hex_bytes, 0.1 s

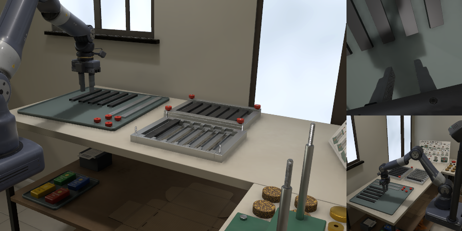R -349 362 1444, 0 100 -1, 90 -1 -44, 35. Base. Camera 445, 0 31 95, 100 -1 0

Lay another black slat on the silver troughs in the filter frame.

8766F27FD8028097F7AD9800800800
